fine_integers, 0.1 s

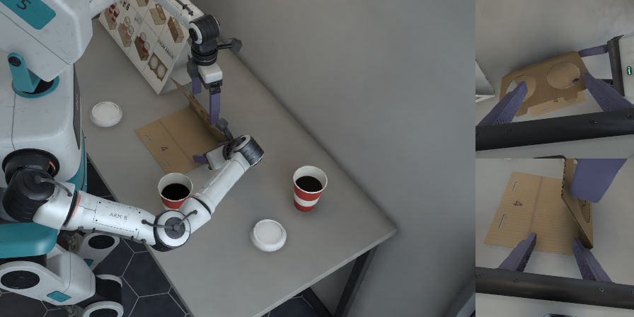R 473 84 18, -28 62 -73, 91 42 0, 74. L 467 150 152, 2 -3 -100, 25 -97 4, 116. Base. Camera 298 -1041 1428, 14 61 -78, 99 -16 5
47252,8383,1848,-13276,-20757,-5200,7434,46729,14964,15227,30789,3994,252,11597,0,0,0

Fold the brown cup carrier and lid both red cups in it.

47349,8346,1165,-13389,-20821,-5134,7435,44657,14098,12415,29747,3739,276,11600,-13,-3,1
